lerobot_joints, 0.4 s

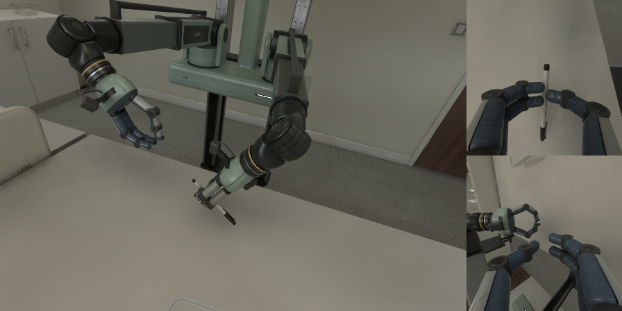R joints 1 94 226 45 -94 89, 695 -11 205, 0 71 -71, 6 -71 -70, 14, tips 0 -16 145, 12 15 147, -12 15 146. L joints 9 86 240 37 -93 -11, 701 122 97, 0 -61 -79, -100 2 -2, 1, tips 0 10 130, 12 -7 131, -12 -7 132. Torso joints 572. Camera 1103 271 502, -81 -19 -56, -31 94 13
{"right_j1.pos": 1.2, "right_j2.pos": 94.1, "right_j3.pos": 225.6, "right_j4.pos": 45.0, "right_j5.pos": -93.5, "right_j6.pos": 88.6, "right_grip.pos": 11, "right_thumb_x.pos": 0.0, "right_thumb_y.pos": -16.0, "right_thumb_z.pos": 145.4, "right_index_x.pos": 11.5, "right_index_y.pos": 15.1, "right_index_z.pos": 146.5, "right_middle_x.pos": -11.5, "right_middle_y.pos": 14.7, "right_middle_z.pos": 146.4, "left_j1.pos": 8.9, "left_j2.pos": 86.4, "left_j3.pos": 239.8, "left_j4.pos": 37.3, "left_j5.pos": -92.5, "left_j6.pos": -10.9, "left_grip.pos": 1, "left_thumb_x.pos": 0.0, "left_thumb_y.pos": 10.4, "left_thumb_z.pos": 129.6, "left_index_x.pos": 11.5, "left_index_y.pos": -7.5, "left_index_z.pos": 131.3, "left_middle_x.pos": -11.5, "left_middle_y.pos": -7.3, "left_middle_z.pos": 131.6, "t1.pos": 572.5}

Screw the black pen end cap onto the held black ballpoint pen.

{"right_j1.pos": 3.4, "right_j2.pos": 94.8, "right_j3.pos": 227.7, "right_j4.pos": 45.2, "right_j5.pos": -95.7, "right_j6.pos": 88.2, "right_grip.pos": 11, "right_thumb_x.pos": 0.0, "right_thumb_y.pos": -16.5, "right_thumb_z.pos": 145.4, "right_index_x.pos": 11.5, "right_index_y.pos": 14.6, "right_index_z.pos": 146.4, "right_middle_x.pos": -11.5, "right_middle_y.pos": 14.2, "right_middle_z.pos": 146.4, "left_j1.pos": 1.8, "left_j2.pos": 86.7, "left_j3.pos": 232.5, "left_j4.pos": 16.5, "left_j5.pos": -87.5, "left_j6.pos": -10.8, "left_grip.pos": 0, "left_thumb_x.pos": 0.0, "left_thumb_y.pos": -2.6, "left_thumb_z.pos": 120.1, "left_index_x.pos": 11.5, "left_index_y.pos": 4.2, "left_index_z.pos": 123.6, "left_middle_x.pos": -11.5, "left_middle_y.pos": 4.3, "left_middle_z.pos": 124.5, "t1.pos": 572.4}
